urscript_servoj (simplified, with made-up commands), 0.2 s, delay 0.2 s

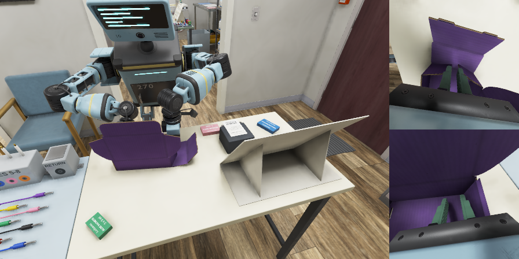R joints 120 29 -97 106 40 -81 83, 623 -108 31, 72 -7 -69, -1 -100 10, 29. L joints 136 16 -106 73 -73 84 -40, 598 90 66, 0 1 -100, 100 -7 0, 14. Torso joints 343. Base. Camera 1202 92 618, -77 10 -62, 15 99 -2
right: servoj([2.0991, 0.4979, -1.6986, 1.8553, 0.6925, -1.4063, 1.4570])
right: rq_move(188)
left: servoj([2.3821, 0.2816, -1.8546, 1.2666, -1.2697, 1.4601, -0.7053])
left: rq_move(222)
set_torso([0.343])
set_base([0.000, 0.000, 0.0000])

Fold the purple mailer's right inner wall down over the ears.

right: servoj([2.0832, 0.4999, -1.7048, 1.8462, 0.6777, -1.3945, 1.4622])
left: servoj([2.3723, 0.2644, -1.8566, 1.2528, -1.2725, 1.4538, -0.7045])
left: rq_move(221)
set_base([0.000, 0.000, -0.0004])
